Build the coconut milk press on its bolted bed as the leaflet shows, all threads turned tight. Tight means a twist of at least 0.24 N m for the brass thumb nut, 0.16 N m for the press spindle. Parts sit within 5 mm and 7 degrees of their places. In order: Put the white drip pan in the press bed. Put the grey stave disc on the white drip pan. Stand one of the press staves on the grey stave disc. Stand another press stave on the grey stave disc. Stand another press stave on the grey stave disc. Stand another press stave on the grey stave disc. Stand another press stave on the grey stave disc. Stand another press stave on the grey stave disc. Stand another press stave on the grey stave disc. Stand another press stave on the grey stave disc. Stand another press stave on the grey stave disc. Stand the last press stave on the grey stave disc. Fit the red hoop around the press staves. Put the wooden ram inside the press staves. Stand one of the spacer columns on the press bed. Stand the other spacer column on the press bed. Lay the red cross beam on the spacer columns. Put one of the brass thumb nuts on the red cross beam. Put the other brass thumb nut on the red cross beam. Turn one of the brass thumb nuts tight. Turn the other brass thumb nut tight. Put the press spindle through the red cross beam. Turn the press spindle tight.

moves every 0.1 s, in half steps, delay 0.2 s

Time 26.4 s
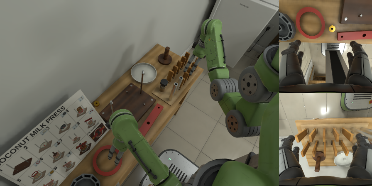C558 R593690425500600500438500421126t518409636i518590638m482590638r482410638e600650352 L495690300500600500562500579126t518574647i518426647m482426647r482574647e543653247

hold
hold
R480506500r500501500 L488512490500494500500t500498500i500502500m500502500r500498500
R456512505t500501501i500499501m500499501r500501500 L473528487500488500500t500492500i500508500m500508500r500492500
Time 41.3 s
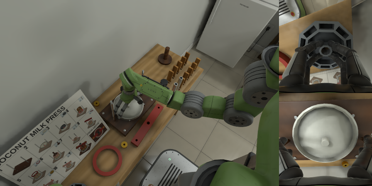C558 R496717367498600500438499421126t519400628i518600630m482600630r482398629e569663339 L442726249500600500416500445009t519512645i518488645m482488645r482513645e518677248

R565480460 L502494502i500517493m500516493r500482492
R585480458 L503484504
R594478469502498500500 L504472509
R591478504 L508466531t499490496i500516493m500515493r500483493
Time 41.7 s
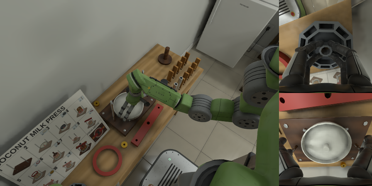C558 R506713361497600501438499421126t519400627i518601630m482601630r482400630e577663335 L442726250500600500416500445009t519512645i518488645m482488645r482513645e518677248

R580476543500500500500 L515466556i500517492m500516493r500483492
R564476577500500500500 L524464579t499488494i500519490m500518491r500480490
R550476594502500500500 L535462591t499486493i500521489m500520490r500478489
R539476600502500502500 L544462595i500522489m500521490
